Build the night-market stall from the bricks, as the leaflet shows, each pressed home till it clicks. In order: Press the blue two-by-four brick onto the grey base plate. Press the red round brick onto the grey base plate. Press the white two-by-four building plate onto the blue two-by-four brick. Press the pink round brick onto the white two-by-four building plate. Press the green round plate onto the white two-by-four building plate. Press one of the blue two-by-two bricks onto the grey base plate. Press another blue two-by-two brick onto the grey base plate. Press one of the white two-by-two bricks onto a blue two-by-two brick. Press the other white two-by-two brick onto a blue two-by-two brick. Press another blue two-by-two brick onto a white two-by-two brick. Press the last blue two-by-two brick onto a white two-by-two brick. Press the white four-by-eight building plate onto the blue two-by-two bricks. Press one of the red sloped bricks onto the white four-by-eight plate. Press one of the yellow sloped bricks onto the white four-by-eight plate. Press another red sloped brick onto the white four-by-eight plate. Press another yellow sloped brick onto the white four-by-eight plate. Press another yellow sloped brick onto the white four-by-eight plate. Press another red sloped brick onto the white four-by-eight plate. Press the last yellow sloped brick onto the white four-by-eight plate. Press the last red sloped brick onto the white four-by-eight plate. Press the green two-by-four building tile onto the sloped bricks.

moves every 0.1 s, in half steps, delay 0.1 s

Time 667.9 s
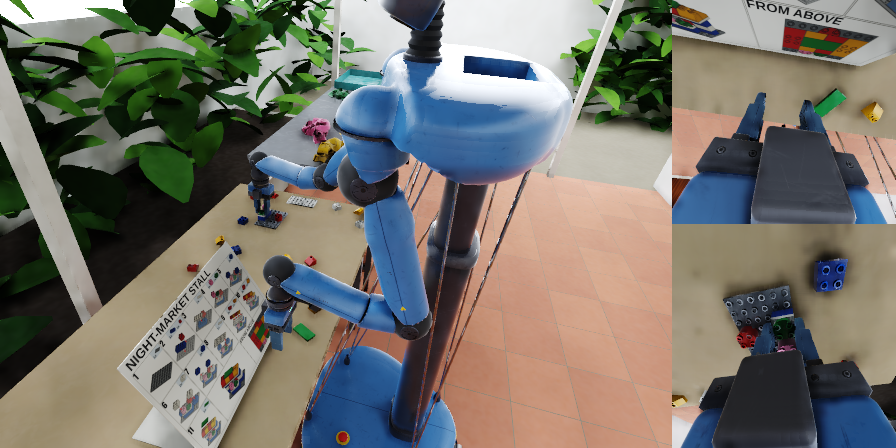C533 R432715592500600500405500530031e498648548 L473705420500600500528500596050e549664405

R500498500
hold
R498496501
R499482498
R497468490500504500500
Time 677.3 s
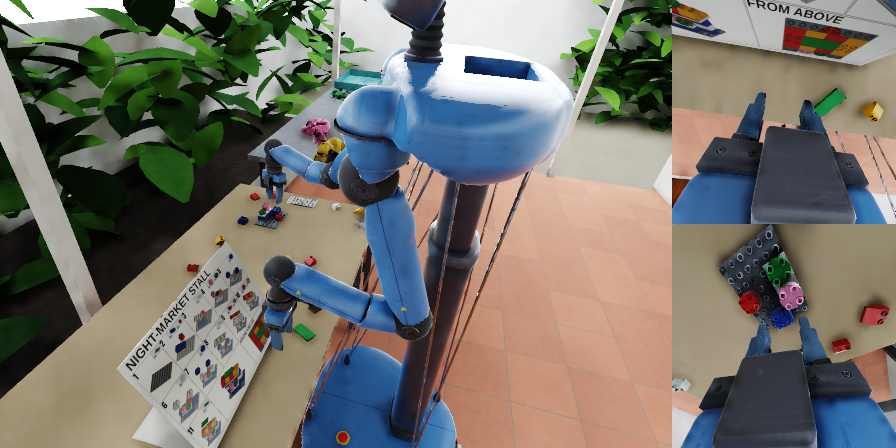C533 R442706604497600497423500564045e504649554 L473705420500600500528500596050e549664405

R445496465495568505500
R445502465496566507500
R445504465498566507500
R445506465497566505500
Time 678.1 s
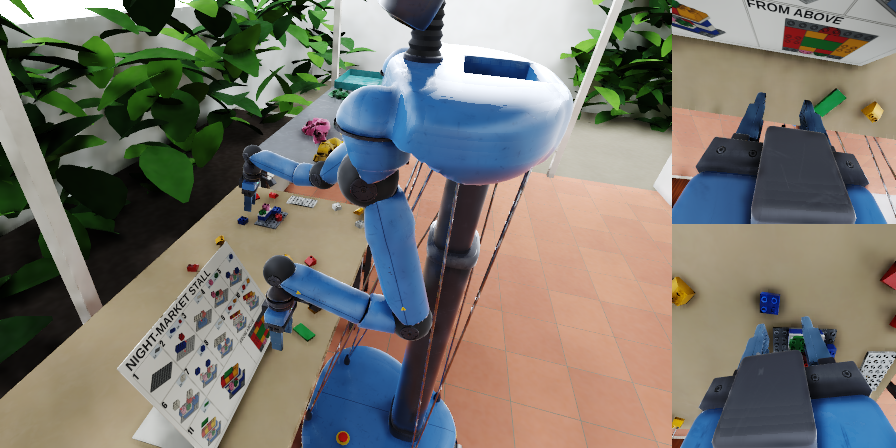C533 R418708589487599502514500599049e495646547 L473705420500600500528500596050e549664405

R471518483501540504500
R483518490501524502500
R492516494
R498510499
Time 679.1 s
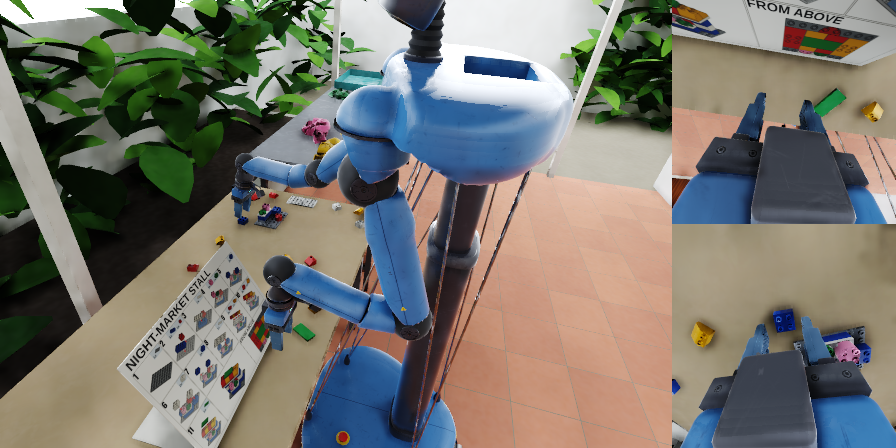C533 R412713585485599506538500592049e491644545 L473705420500600500528500596050e549664405

R500534500
R500526500
R500516500
R500510500
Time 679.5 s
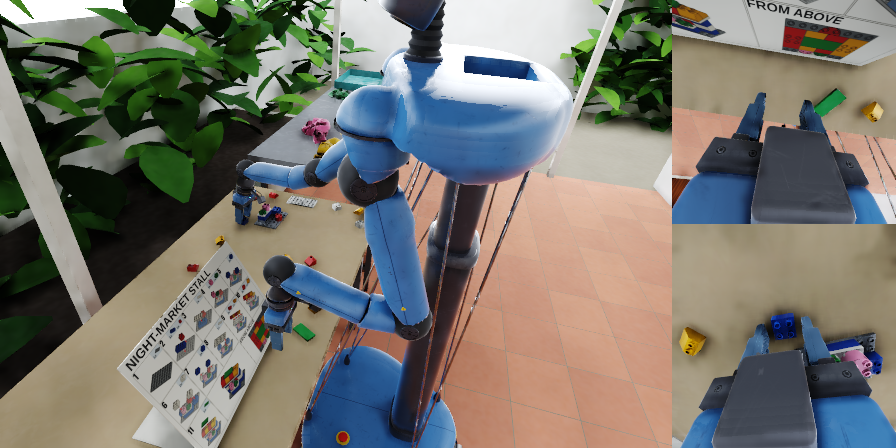C533 R412719585485599506538500592049e490643545 L473705420500600500528500596050e549664405

R500504500
hold
hold
R500500500500500500460
R500500500500500500460
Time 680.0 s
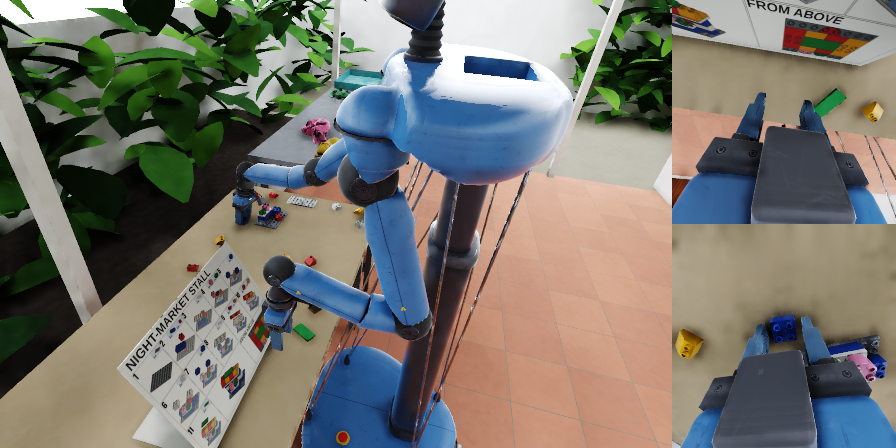C533 R412721585485599506538500592049e490642546 L473705420500600500528500596050e549664405

R500500500500500500460
R500500500500500500460
R500498500500500500469
hold
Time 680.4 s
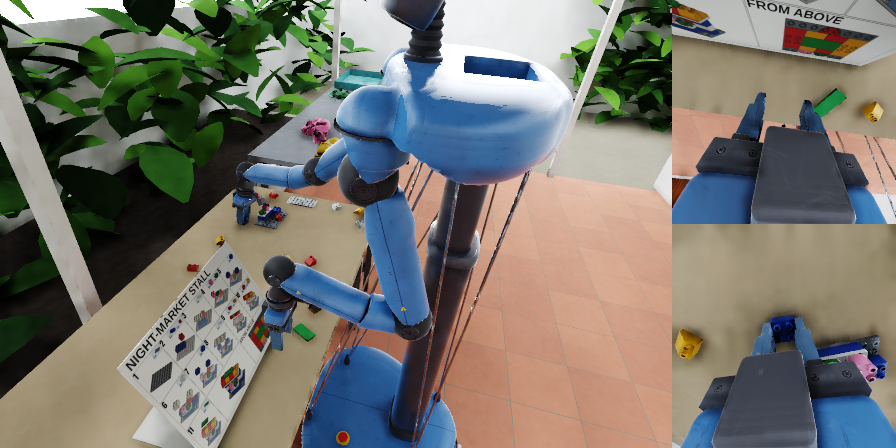C533 R412721585485599506538500592031e489642546 L473705420500600500528500596050e549664405

hold
R502500499
hold
R500500500
hold
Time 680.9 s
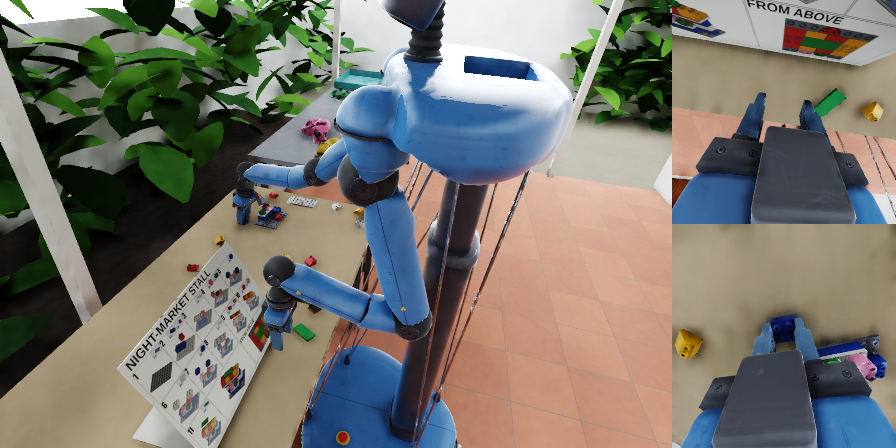C533 R412721585485599506538500592031e490643545 L473705420500600500528500596050e549664405

hold
hold
R502484499
R508468498500498500500
R530458496500496500500
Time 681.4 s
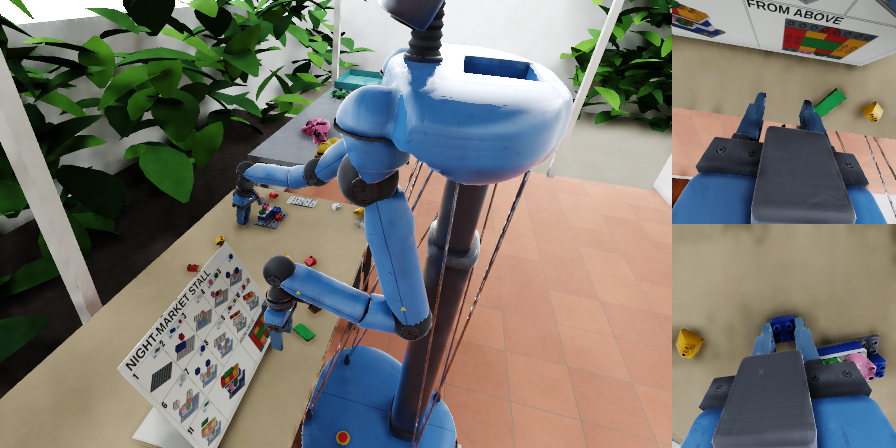C533 R412720585485599506538500592031e490643545 L473705420500600500528500596050e549664405

R552450493500494500500
R567454489500494500500
R574462489500494500500
R568474491498494499500
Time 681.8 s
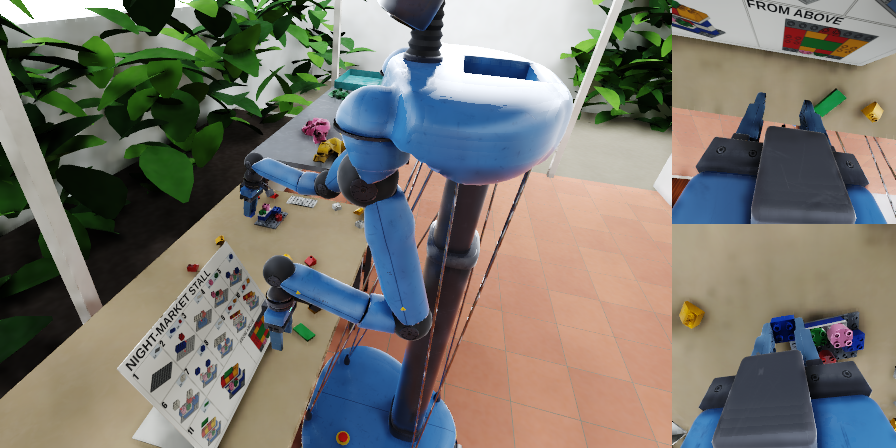C533 R420711584484599506535500594031e501653541 L473705420500600500528500596050e549664405

R558484491498494499500
R544502493499496498500
R530514496
R516516498500498500500
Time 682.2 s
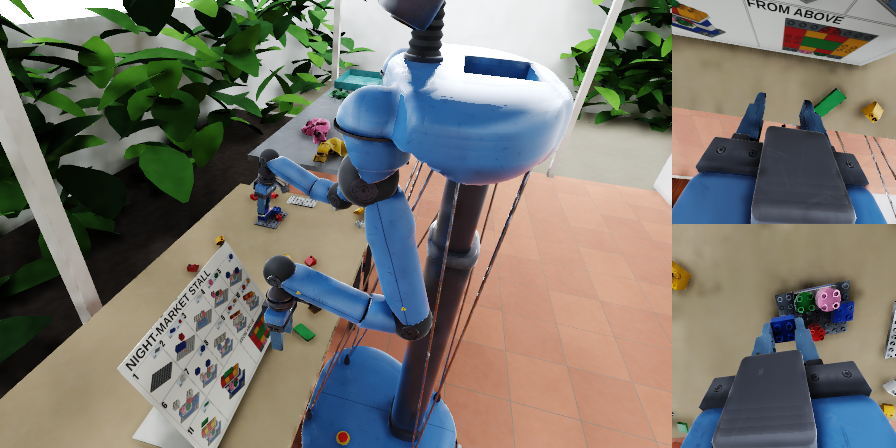C533 R435706582484599505531501595031e512660537 L473705420500600500528500596050e549664405

R506514498
hold
hold
hold
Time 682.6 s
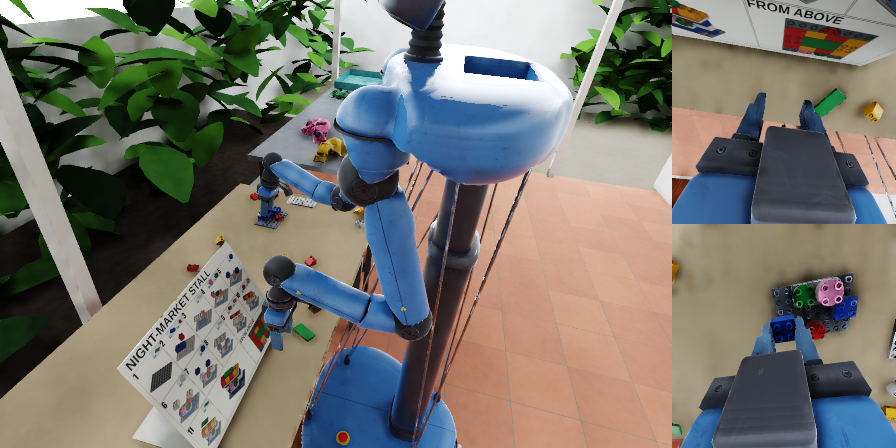C533 R437709582484599504530501595031e514661536 L473705420500600500528500596050e549664405

R500516500
R500534500
R500538500
R500534500
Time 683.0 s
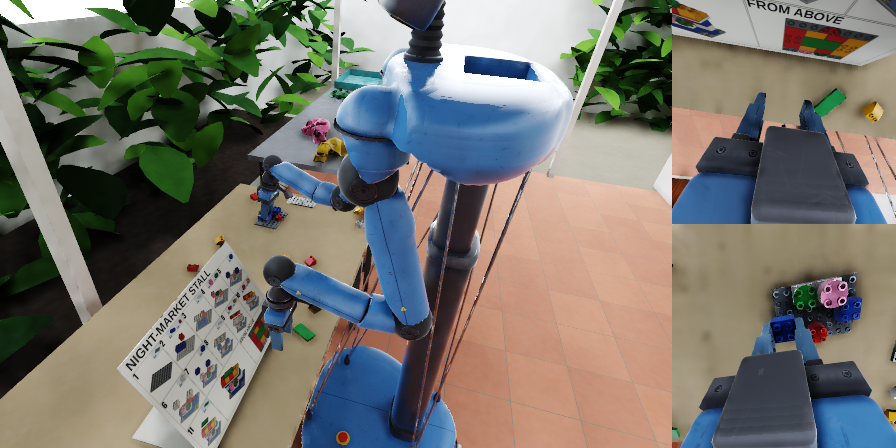C533 R437712582484599504530501595031e514661536 L473705420500600500528500596050e549664405

R499522502
R497508505
R497504505
R501508502
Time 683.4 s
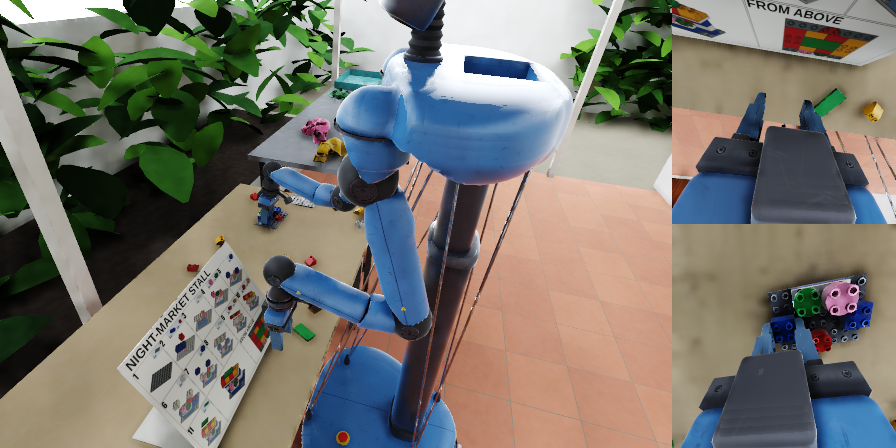C533 R437718582484599504530501595031e514661537 L473705420500600500528500596050e549664405

R500516500
R500520500
R502520499
R502516499499500498500
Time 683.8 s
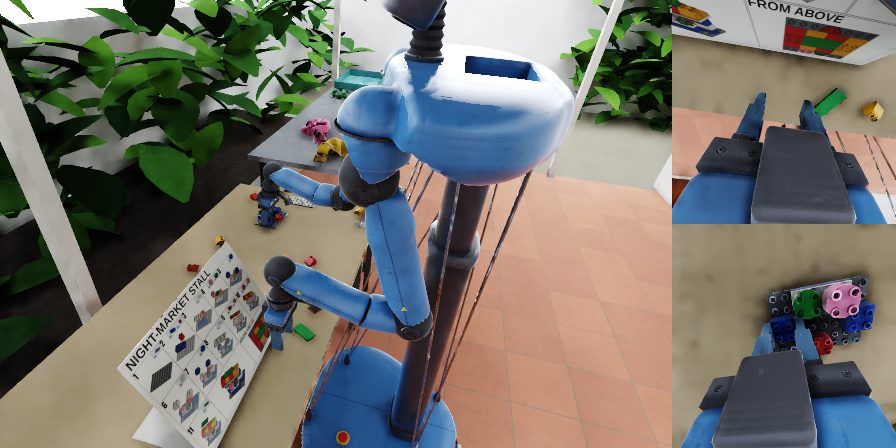C533 R437719583483598505530500595031e513660537 L473705420500600500528500596050e549664405

hold
hold
R502508499
R502502499499500498512
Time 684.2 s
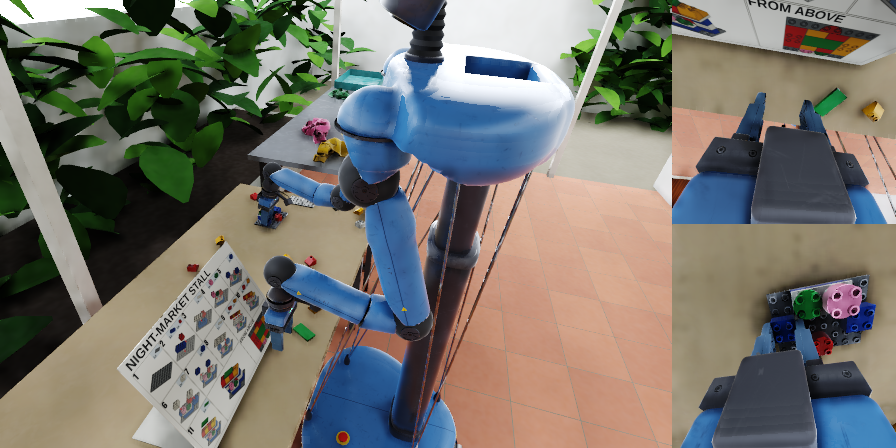C533 R437719583484599505530500595031e513660537 L473705420500600500528500596050e549664405

R500500500
hold
hold
R500496500
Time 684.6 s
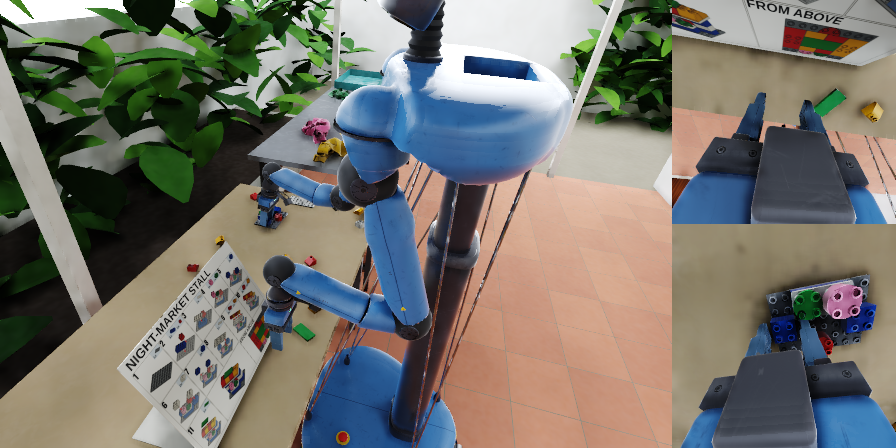C533 R437720583484599504530500595043e513661537 L473705420500600500528500596050e549664405

R500482500
R505466503500502500500
R531460515499510498500
R559462530499520496506
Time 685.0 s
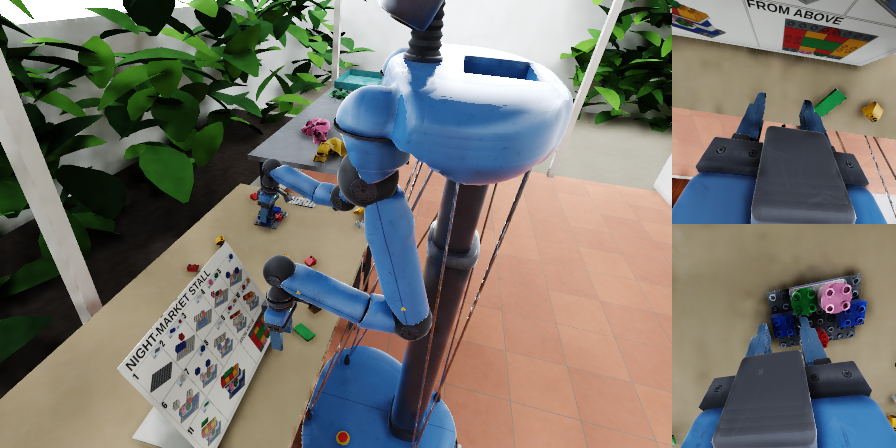C533 R438715583485599505531500595043e513661537 L473705420500600500528500596050e549664405

R580476539498524494500
R588488545497526495500
R593496546497526495500
R591498547497526495500
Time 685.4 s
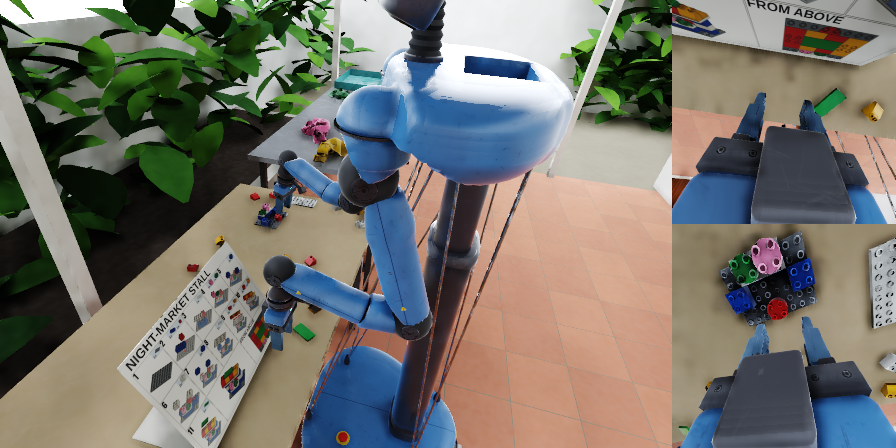C533 R456710593489599506549500587049e521663537 L473705420500600500528500596050e549664405

R591498547497526495500
R593496546497526495500
R592498544497526495500
R593498546497528495500
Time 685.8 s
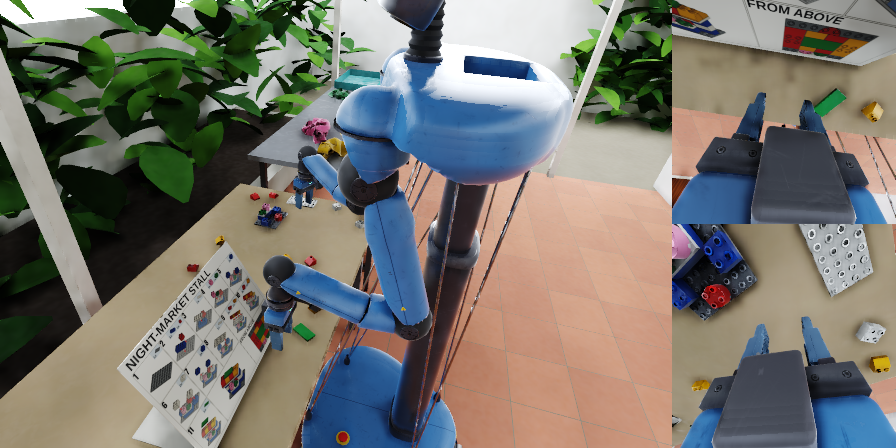C533 R476709603493600504565501576049e528665538 L473705420500600500528500596050e549664405

R591498547497526495500
R590498545497526495500
R588498543497526495500
R583502542497524495500
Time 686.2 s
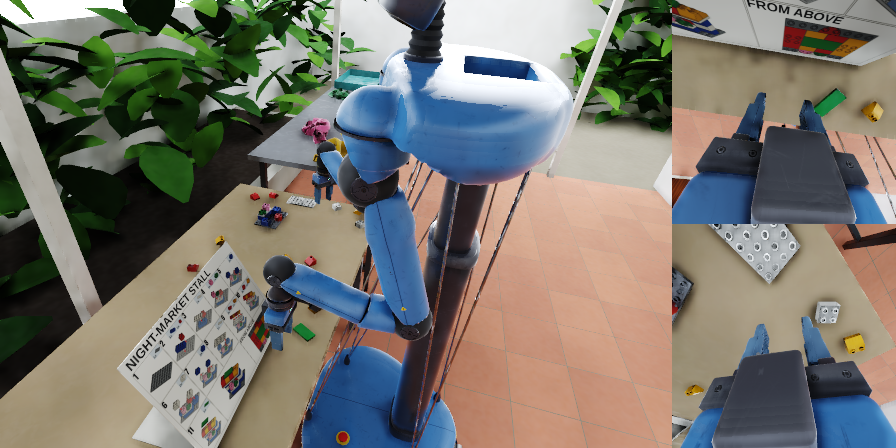C533 R496709613497600502580501561049e533665541 L473705420500600500528500596050e549664405

R569510534497520497500
R550516524497514497500
R528518513498508499500
R510516506
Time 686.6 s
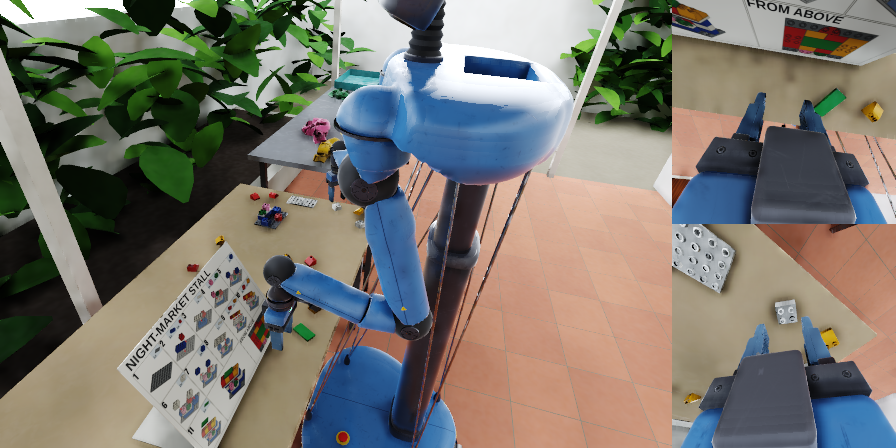C533 R510711620500600500587500549049e536664545 L473705420500600500528500596050e549664405

R501510502
R500502500
hold
hold
R499518498502502499500
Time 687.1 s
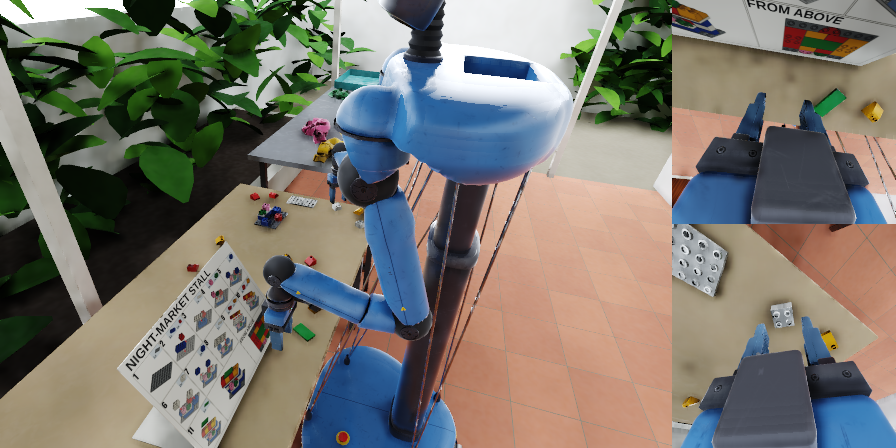C533 R510713621500600500587501549049e537664546 L473705420500600500528500596050e549664405

R499534498
R499534498
R498526501
R500518500
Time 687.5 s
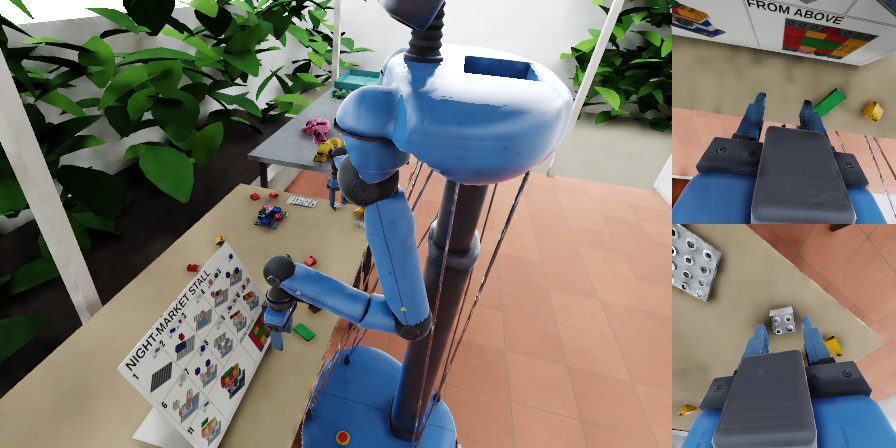C533 R510719620500600500588500548049e537664545 L473705420500600500528500596050e549664405

R500510500
hold
hold
R500500500500500500460
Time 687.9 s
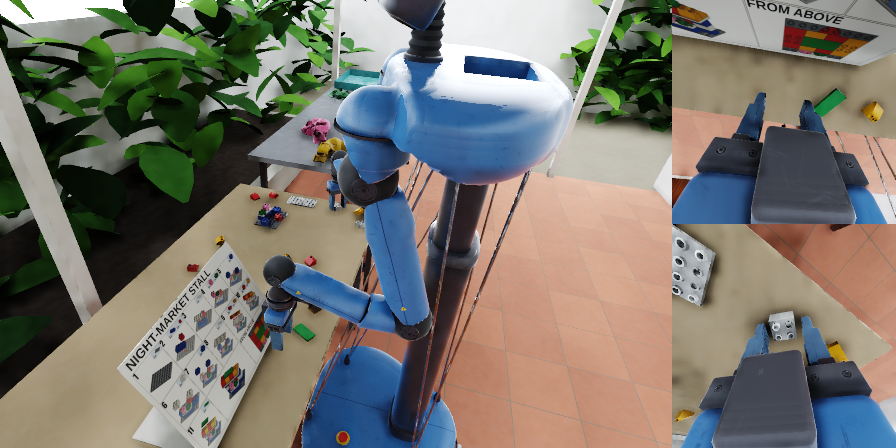C533 R510722620500600500588500548049e537664545 L473705420500600500528500596050e549664405

R500500500500500500460
R500500500500500500460
hold
hold
R500498500500500500463
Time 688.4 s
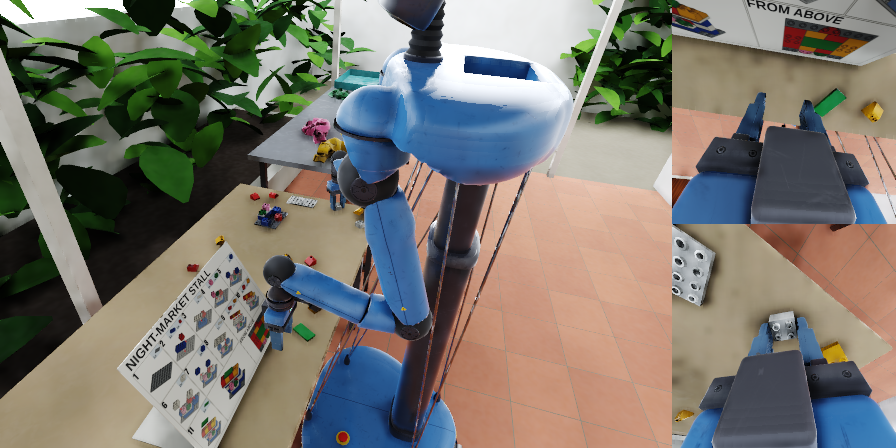C533 R510722620500600500588500548032e537664545 L473705420500600500528500596050e549664405

hold
hold
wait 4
R495486497500498500500
R484470496500492500500
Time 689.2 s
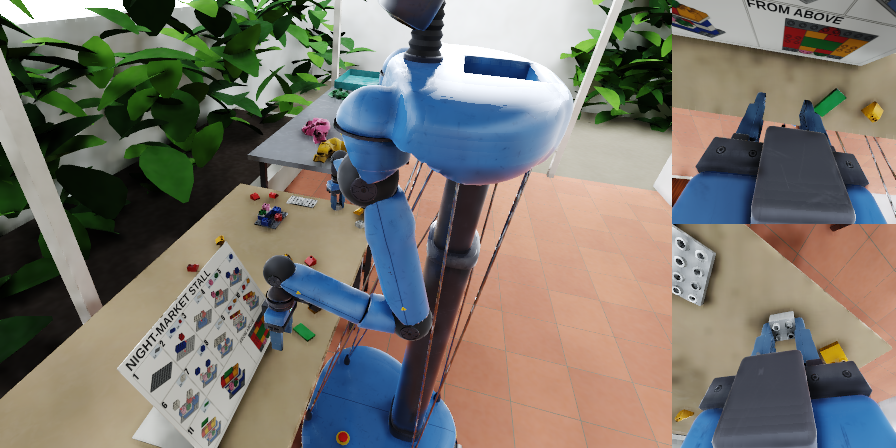C533 R510721620500600500588500548031e537664545 L473705420500600500528500596050e549664405

R458464490500482500500
R430464485500474500500
R412470480499470498500
R406474479500468500500
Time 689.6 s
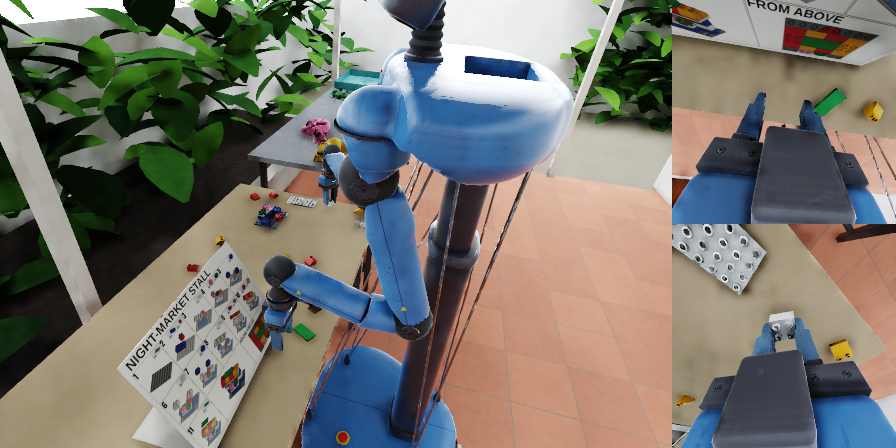C533 R499714618500600501579499561031e534664545 L473705420500600500528500596050e549664405

R404478480498468501500
R404478480498468501500
R406478479501468502500
R408478479501468502500
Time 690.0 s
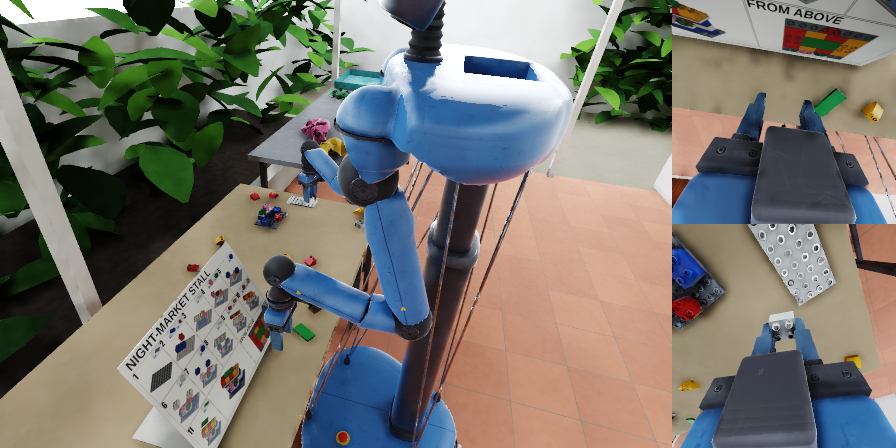C533 R477709613501600500561499579031e524661548 L473705420500600500528500596050e549664405

R408478479500470500500
R410482480500470500500
R421486481499474502500
R432490485499478502500
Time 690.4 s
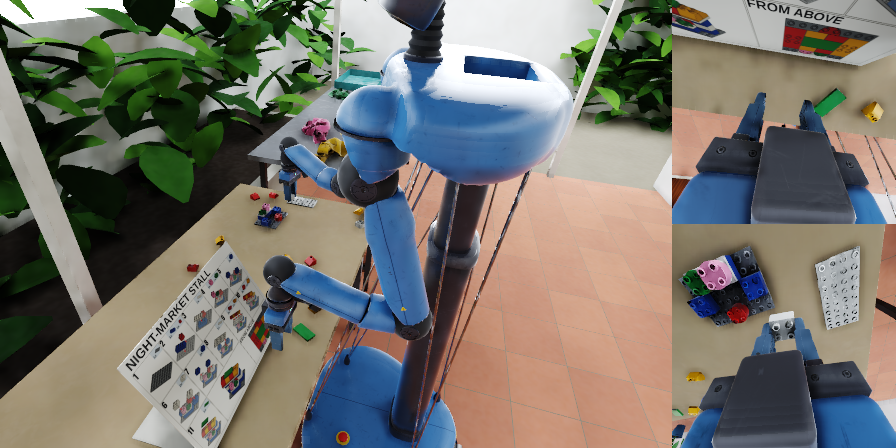C533 R457705608501600500541499591031e514656551 L473705420500600500528500596050e549664405

R447500489501482502500
R463508491500488500500
R480512495500494500500
R494510500
